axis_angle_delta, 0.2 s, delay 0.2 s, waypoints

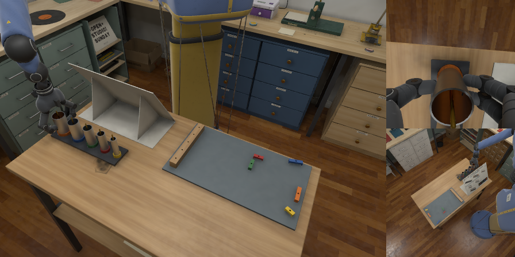R 367 -755 58, -3 3 -100, -72 69 4, 42, tips 0 -34 158, 15 29 159, -15 31 159. Base. Camera 1317 -474 853, -68 22 -70, 28 96 3

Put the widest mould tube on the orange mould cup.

rotation: -0.64 0.68 -0.35 0.3; gripper: 4.6; thumb: 0.0 -0.3 0.1; index: 0.0 0.3 0.0; middle: 0.0 0.3 0.1
base: 0.0 0.0 0.0
